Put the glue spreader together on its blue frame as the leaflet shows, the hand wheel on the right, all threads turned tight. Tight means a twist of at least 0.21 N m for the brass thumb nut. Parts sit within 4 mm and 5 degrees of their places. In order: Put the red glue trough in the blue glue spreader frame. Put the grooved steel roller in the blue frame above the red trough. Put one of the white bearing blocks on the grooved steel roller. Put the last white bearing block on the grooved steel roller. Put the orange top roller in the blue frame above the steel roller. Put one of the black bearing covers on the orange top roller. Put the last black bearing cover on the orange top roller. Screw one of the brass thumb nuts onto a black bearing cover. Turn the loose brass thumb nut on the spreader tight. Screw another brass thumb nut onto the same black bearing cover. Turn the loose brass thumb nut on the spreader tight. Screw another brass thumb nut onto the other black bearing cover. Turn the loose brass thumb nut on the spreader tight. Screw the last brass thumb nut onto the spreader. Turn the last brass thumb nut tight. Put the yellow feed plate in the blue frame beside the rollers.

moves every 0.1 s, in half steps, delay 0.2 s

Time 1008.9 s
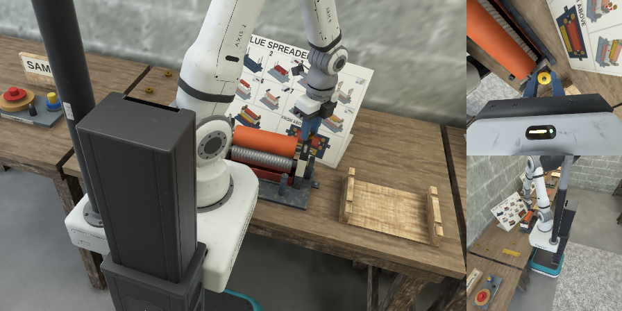C542 R555667454500600500578500562025e513531424

hold
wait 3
R500486500
R498470502500498500514
R492452509500496500500
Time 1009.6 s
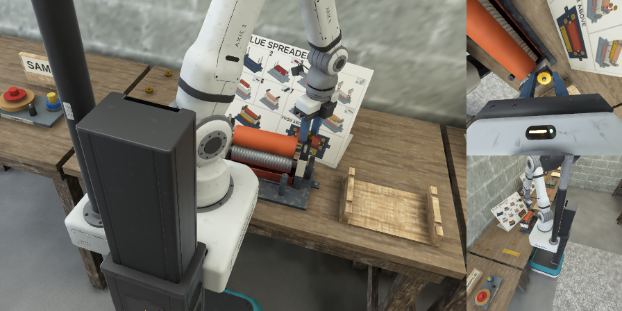C542 R555667454500600500578500563034e513531424

R481444521500492500500
R459456549500484500500
R436478572500474500500
R423496586500468500500
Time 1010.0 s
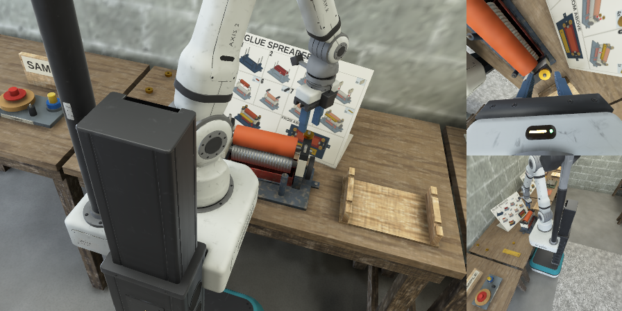C542 R553659456500600500576500565046e506528420

R422504588500466500500
R422508588502464502500
R422510588502462502500
R425514586502460502500
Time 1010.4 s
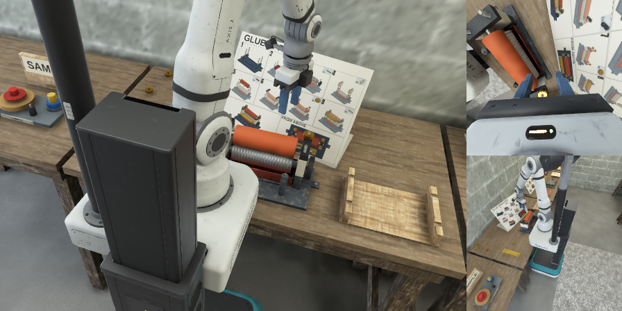C542 R539656471501600499562500579048e500528423

R425514584502460500500
R427514583502460500500
R430514579500460502500
R433516576500460502500
